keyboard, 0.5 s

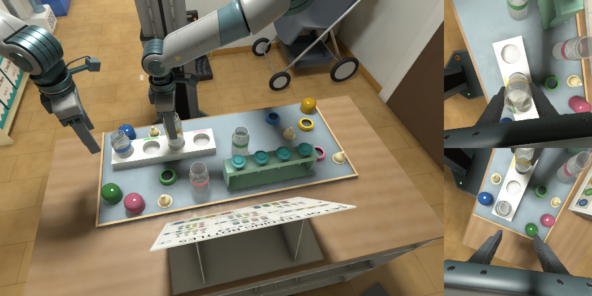R -347 541 435, 0 100 0, 46 0 -89, 76. L -155 636 550, 0 100 0, 10 0 -100, 56. Base. Camera 764, 0 80 59, 100 -1 0

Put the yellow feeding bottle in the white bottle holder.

L> f42 w1 x10
